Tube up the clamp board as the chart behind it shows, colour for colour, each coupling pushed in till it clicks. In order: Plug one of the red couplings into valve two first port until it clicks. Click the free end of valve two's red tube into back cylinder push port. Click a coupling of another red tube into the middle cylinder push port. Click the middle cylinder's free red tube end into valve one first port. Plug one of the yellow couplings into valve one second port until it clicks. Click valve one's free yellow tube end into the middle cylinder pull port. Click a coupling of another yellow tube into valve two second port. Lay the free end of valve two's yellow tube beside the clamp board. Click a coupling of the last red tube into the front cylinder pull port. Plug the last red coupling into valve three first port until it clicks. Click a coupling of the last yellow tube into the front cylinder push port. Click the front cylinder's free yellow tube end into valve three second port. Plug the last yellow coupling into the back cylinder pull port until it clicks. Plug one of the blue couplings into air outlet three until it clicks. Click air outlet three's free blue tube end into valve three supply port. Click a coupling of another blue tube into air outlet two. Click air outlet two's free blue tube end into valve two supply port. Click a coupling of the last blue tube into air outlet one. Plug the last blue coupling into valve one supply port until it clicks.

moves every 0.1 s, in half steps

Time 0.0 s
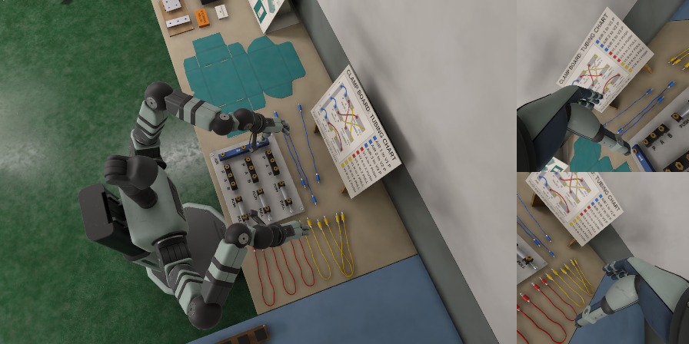C570 R512813316500600500594500534081t513490603i518589604m503590605r489590602e452777257 L500813401500600500406500466081t513510603i518411604m503411605r489410602e411763414

R497498502 L497498502
Rm500499500
Ri498500500m500484499r500491501
Ri496500500m500463488r500464495
Ri496500500m501452468r502446473 L497500499
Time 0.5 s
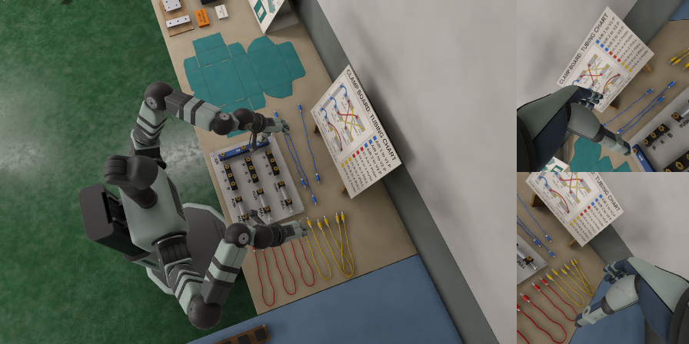C570 R512813316499600500594501534079t513490603i516589604m503573604r489578603e452777257 L500813401500600500406500466081t513510603i518411604m503411605r489410602e411763414

Ri497500500m502463463r502455456
Rm502483472r502478459
Rr501496477
Rm500498494
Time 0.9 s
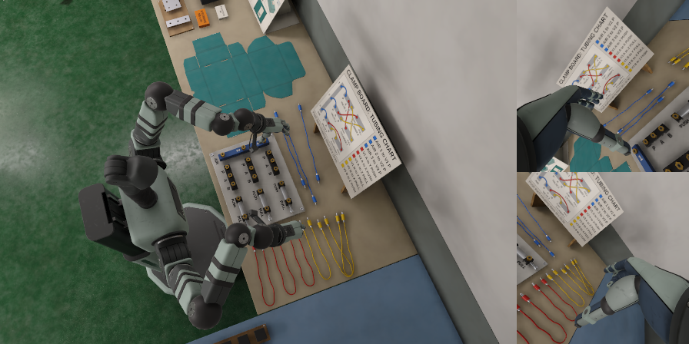C570 R512813316500600500594500534061t513490603i513589604m505537566r492533557e452777257 L500813401500600500406500466081t513510603i518411604m503411605r489410602e411763414

Rm500499495r500500497
R499510503500498500500t500503501i500497501
R502530506503496501500t500507501i500493501
R505554508508494505500t500510501i500490501
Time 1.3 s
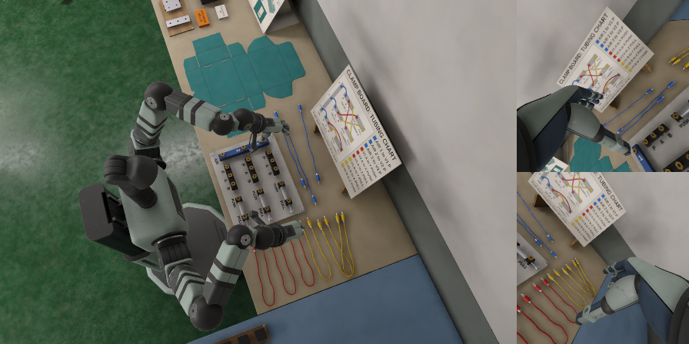C570 R513818317499600501593500536054t513494604i513584605m505536562r491533555e453779256 L500813401500600500406500466081t513510603i518411604m503411605r489410602e411763414

R509576511510490508500t500511500i500490500
R515594512519484511500t500511500i500490500
R517606515530478516500t500511500i500490500
R516610513542482520500t500511500i500489500
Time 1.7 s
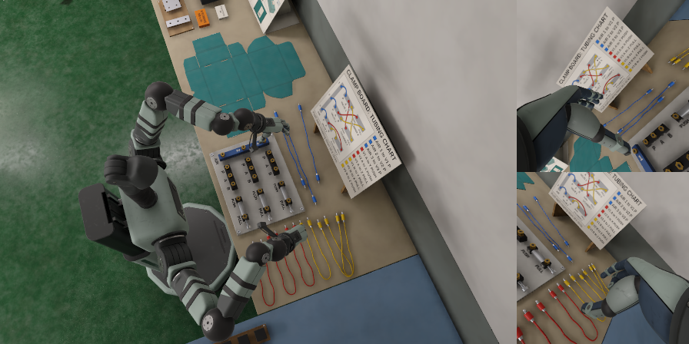C570 R516840320487598518588503548034t513507605i513571605m505536562r491533555e459792248 L500814401500600500406500466081t513510603i518411604m503411605r489410602e411763414

R518610512551492524500t500512500i500489500
R518610512556504523500t500510500i500488500
R516612513552516521500t500509500i500495500
R514612515543522518500t500503500i500496500
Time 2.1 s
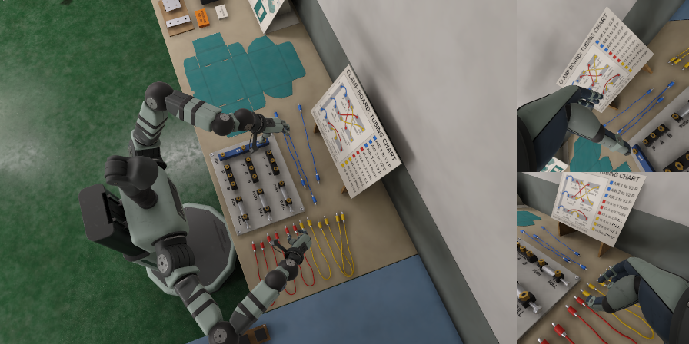C570 R520864324474580554590500543017t513519605i513560605m505536562r491533555e461814239 L500813401500600500406500466081t513510603i518411604m503411605r489410602e411763414

R516608518532522513500t500503500i499497500
R515596519520518509500t500504499i500495499
R511584517512514504500t502521493i503479493m500500498r500501498
R507564510507508503500t500501500i500499500m500501500r500501500
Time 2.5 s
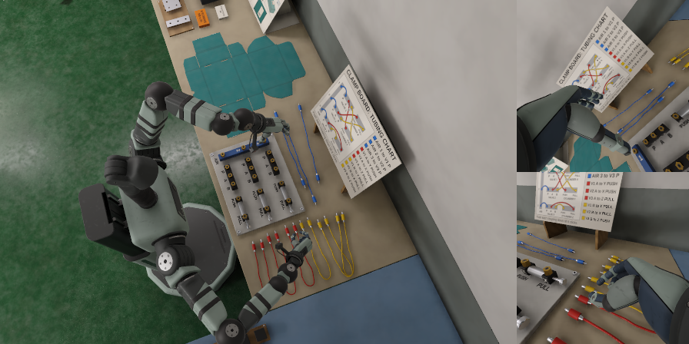C570 R523883327477571566594500533007t513525603i514553604m505536562r491534555e465821241 L500814401500600500406500466081t513510603i518411604m503411605r489410602e411763415

R502546503503504501500t501513496i501488496m500500499r500500499
R499526503t499490503i498511503m500500502r500500501
R497510502t499493502m500500501
Rr500500501
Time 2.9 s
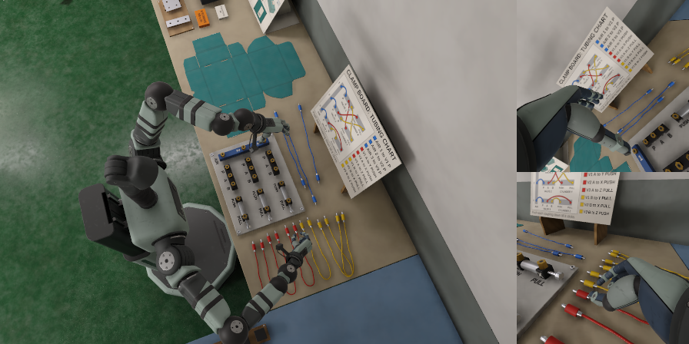C570 R524890328478571567595500531009t513524604i513555605m505536562r491534555e467823243 L500813401500600500406500466081t513510603i518411604m503411605r489410602e411763414

hold
hold
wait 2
R497496502
hold
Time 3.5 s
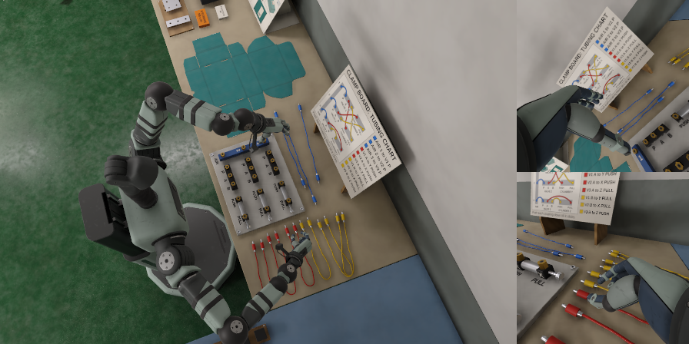C570 R524889328478571567595500531013t512522605i513557605m505537562r491534555e467823243 L500813401500600500406500466081t513510603i518411604m503411605r489410602e411763414

hold
R497500502
R494510516
R491520530501498502500
R491530534503498501500e524514522
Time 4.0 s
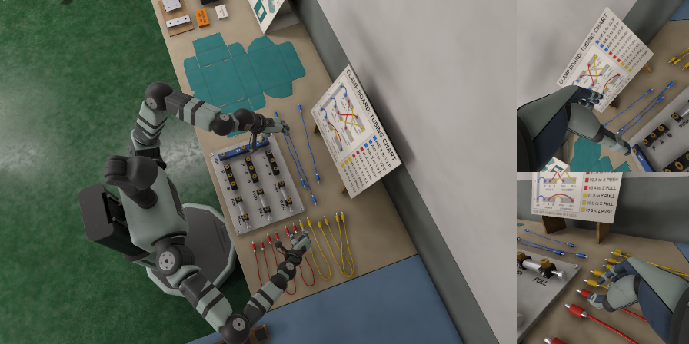C570 R523892331477570567595500532013t512522605i513557605m505537562r491534555e469823245 L500813401500600500406500466081t513510603i518411604m503411605r489410602e411763414

R493538529503500501500
R494536516
R494526506
R490516499
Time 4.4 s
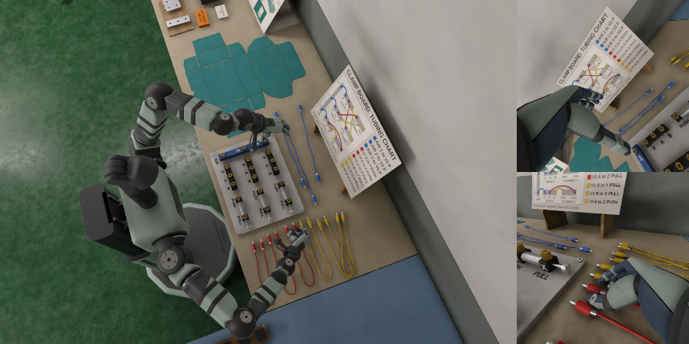C570 R522899335477569568595500532013t512522605i513557605m505537562r491534555e473827249 L500814401500600500406500466081t513510603i518411604m503411605r489410602e411763414

R487508499
R493508500
R501508502
R501510502t498498500
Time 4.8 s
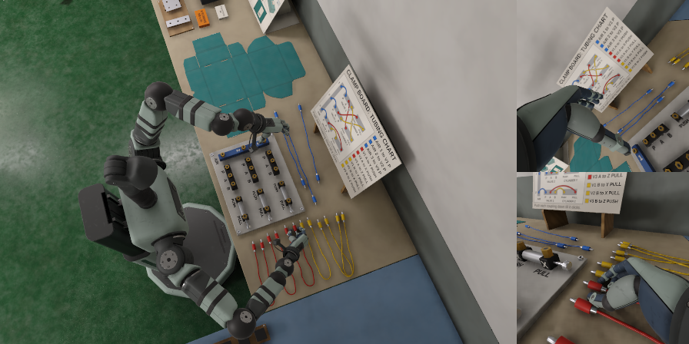C570 R521900335477569569595499532011t514523604i513556605m505537562r491534555e473827249 L499813401500600500406500466081t513510603i518411604m503411605r489410602e411763414

Rt497498500i499501501
R498510501i499502501
Rt496499500i498503501
Ri498505501
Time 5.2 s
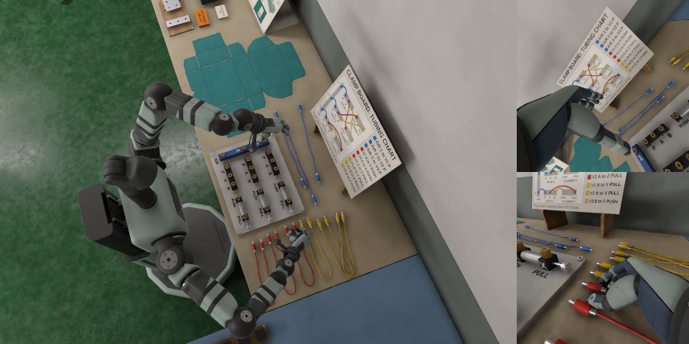C570 R522900335477569569595499532012t515521604i513554605m505536562r491534555e473827249 L499813401500600500406500466081t513510603i518411604m503411605r489410602e411764414

Rt495500500
Ri498506501
Ri498505501
Rt497504500i499499501
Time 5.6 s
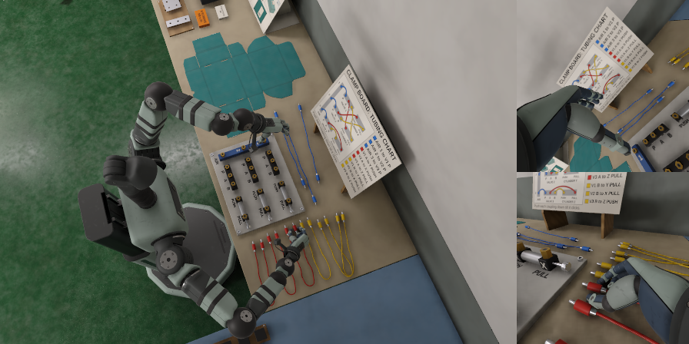C570 R522900335477569569595499532012t514521605i513554605m505536562r491534555e473827249 L499813401500600500406500466081t513510603i518411604m503411605r489410602e411764414

R496508501t498505500i500498501
Rt498506500i500497501
R494508499t498506500i500495500
Rt498506500i500494500
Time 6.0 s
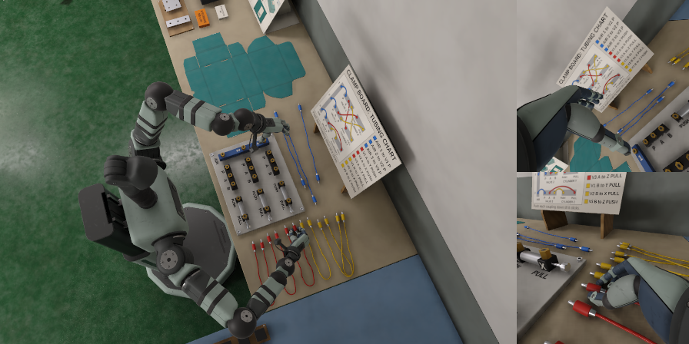C570 R522900335478569569595499532006t514525605i513552606m505536562r491534555e473827249 L500814401500600500406500466081t513510603i518411604m503411605r489410602e411764414

R493508500t499506500i501493500
Rt499503499
Rt499507498i501492497
Rt499511496i501488495m500500497r500500497
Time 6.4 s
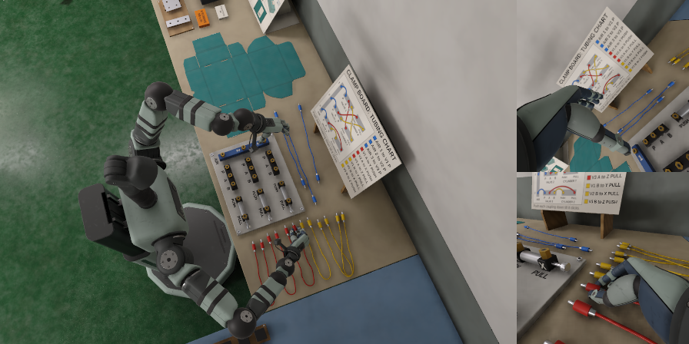C570 R522900335478569569595499532004t514527605i514550607m505537562r491534555e473827249 L500813401500600500406500466081t513510603i518411604m503411605r489410602e411764414

Rt499515495i502485493
Rt500514495
Rt500514495i503484494m500500497r500500498
Rr500500498
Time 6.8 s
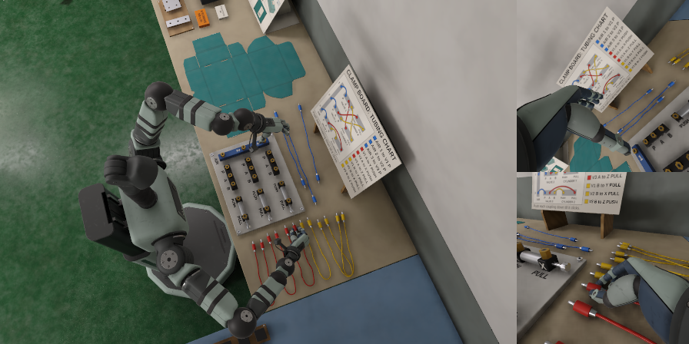C570 R522900335478569569595499532002t514529605i513550606m505537560r491534553e473827249 L500813401500600500406500466081t513510603i518411604m503411605r489410602e411764414

R493494500m500500497r500500498
R493470500
R504438502498496497500t500511497i501485495m500500497r500500498
R514416503496492493500t501508498i500490497
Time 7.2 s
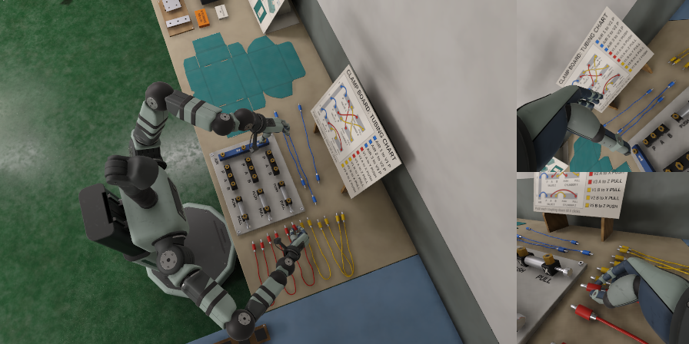C570 R522894335477570568595499533002t513528604i515549606m505537556r491534550e471824247 L500814401500600500406500466081t513510603i518411604m503411605r489410602e411764414

R525400505495486489500t501507498i500491497r500501498
R536388508495482484500m500501500
R553390511492476481500r500501500
R571404513491470475500t502508498m500500501
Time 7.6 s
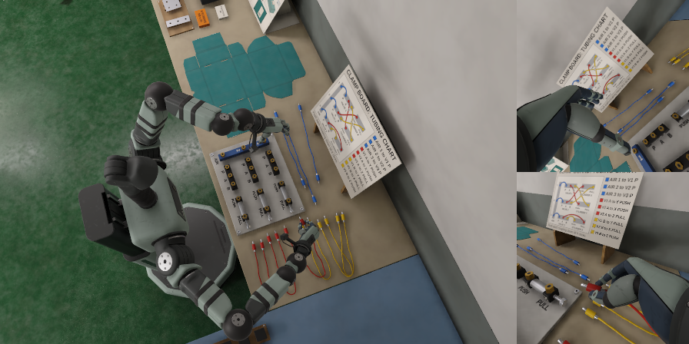C570 R531871336476575562589491545004t513527605i513549606m505537555r491535548e471815249 L500813401500600500406500466081t513510603i518411604m503411605r489410602e411763414

R586430518490466471500
R597458520491462468500t501509498
R576484532490460463500t501511497i501490497m500500499
R539494549493458459500t501512496i502489496r500501499
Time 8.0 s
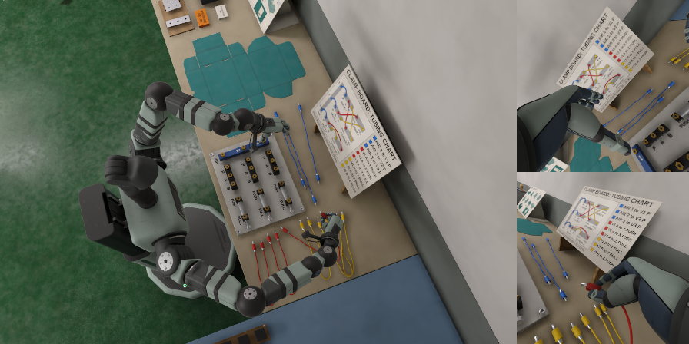C570 R550861341480585549568476569003t514527605i513549606m505537555r491535549e482810267 L500814401500600500406500466081t513510603i518411604m503411605r489410602e411763414

R492496558492456458500t501513496i502488496m500501498
R450496559493456457500t501514496i503486495r500501498
R426494555495456456500t501513496i502487495e499482506
R421498551495454456500t500508498i501491497
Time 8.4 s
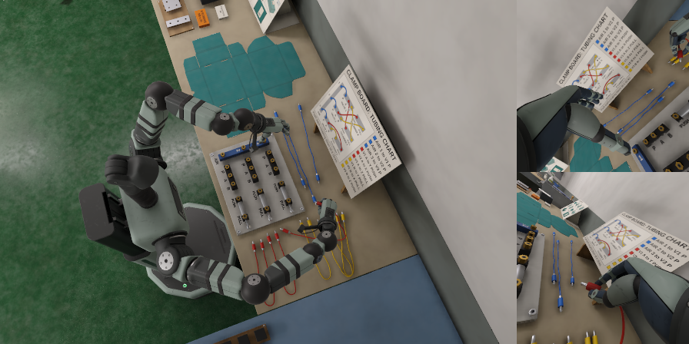C570 R546861352491591540536465587003t514528605i514549606m505538553r491536547e483807273 L500813401500600500406500466081t513510603i518411604m503411605r489410602e410763414

R424498548496454457500i500492497m500500501r500499501
R425500549496454457500
R423500550498454456500r500499502
R420500550500454457500m500499501
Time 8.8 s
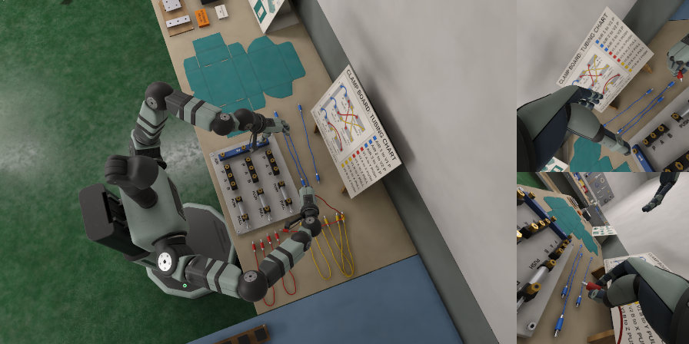C570 R528861364511592537486464592004t514527605i513549606m506538554r491535548e482801275 L500814401500600500406500466081t513510603i518411604m503411605r489410602e411763414

R417498549500454457500
R412500552500454457500
R406500557502454458500
R400500563504454462500e497476543
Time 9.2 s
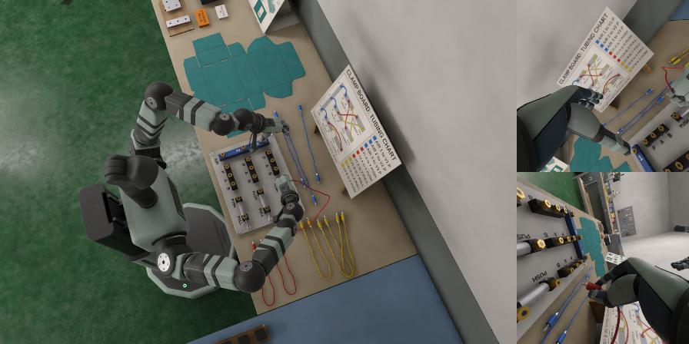C570 R510861376526586544445475580003t514527605i513549606m506537555r491535549e480794282 L500813401500600500406500466081t513510603i518411604m503411605r489410602e411763414

R395502566505458463500e497478550
R392504568505462468500e495478558
R398512564502470475500e495484565
R403524561502476482500
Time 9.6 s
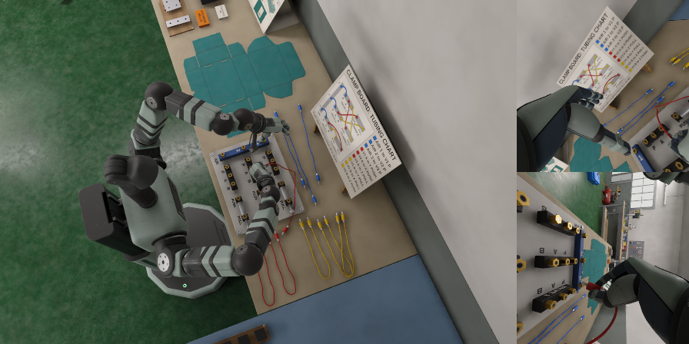C570 R488862391532578555421490560003t514527605i513549606m506537555r491535549e479789294 L500814401500600500406500466081t513510603i518411604m503411605r489410602e411763414

R422542549503482486500
R450556533502488489500
R470558517503492493500
R487548506
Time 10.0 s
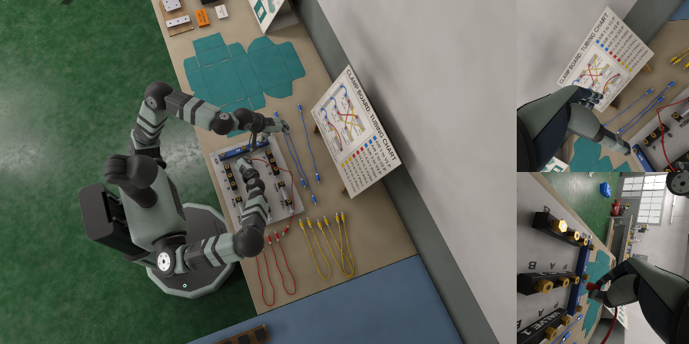C570 R476873399532574559414496551003t514527605i513549606m506537555r491535549e481792306 L500813402500600500406500466081t513510603i518411604m503411605r489410602e411764414

R496530501
hold
R497500499
hold
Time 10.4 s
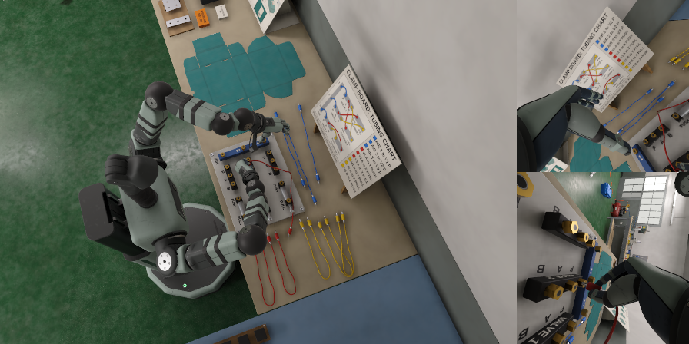C570 R475877399532574560414496551003t514527605i513549606m506537555r491535549e482795308 L500813401500600500406500466081t513510603i518411604m503411605r489410602e411763414

hold
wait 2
R499500498
hold
hold
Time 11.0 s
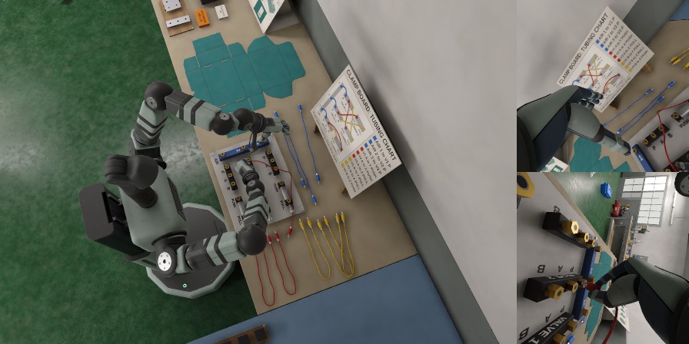C570 R476877399532574560414496551003t514527605i513549606m506537555r491535549e482795308 L500813401500600500406500466081t513510603i518411604m503411605r489410602e411764414

R499500498501500497500
R503502501502500489500
R507504503502500482500
R507508503502500484500
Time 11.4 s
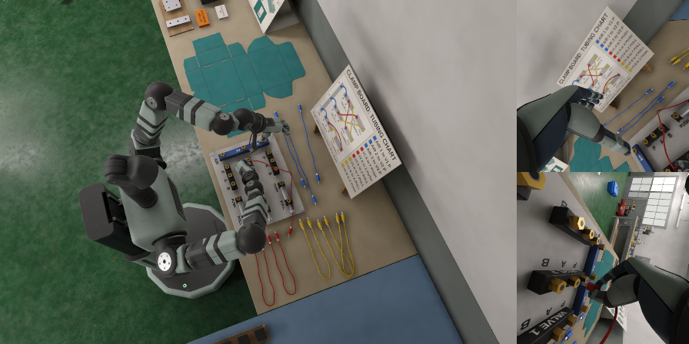C570 R477878400538570561414503551003t514527605i513549606m506537555r491535549e481794309 L500813401500600500406500466081t513510603i518411604m503411605r489410602e411764414

R503510501502500492500
R500510500
R499508498
R497506499
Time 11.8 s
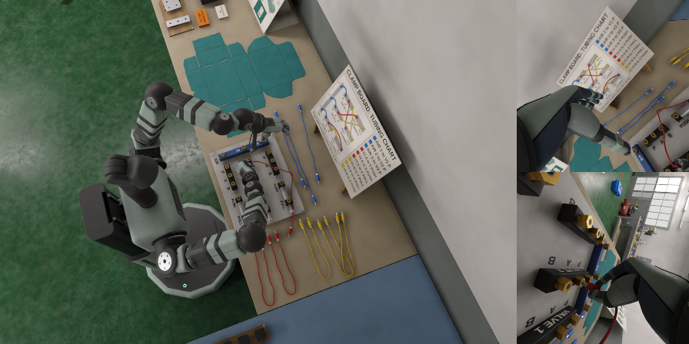C570 R477880400539569561414505551003t514527605i513549606m506537555r491535549e482796310 L500814401500600500406500466081t513510603i518411604m503411605r489410602e411764414

R497506499
R497504499499500498500
hold
Rt500510497i501490497
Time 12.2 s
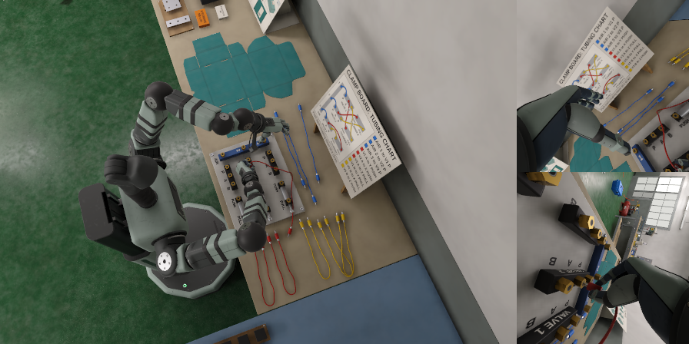C570 R477881400540569561414505551003t514527605i513549606m506537555r491535549e482796310 L499813401500600500406500466081t513510603i518411604m503411605r489410602e411763414

R500502500500500500500t500511497i502489497r500500499
R500502500500498500500t501514495i503486495m500501499
R501502497500490500500t502520492i504479491
R501504494500482500500t503525489i505474487r500501499
